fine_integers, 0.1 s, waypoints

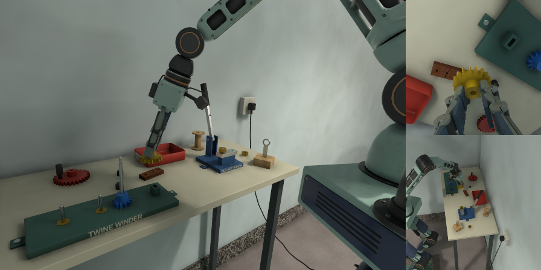R 347 442 107, 9 32 -94, -96 29 0, 21. Camera -257 454 316, 93 -23 -27, -23 -97 5
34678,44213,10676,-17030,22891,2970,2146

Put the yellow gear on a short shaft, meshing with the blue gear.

36226,49074,11269,-18651,21635,3263,1184
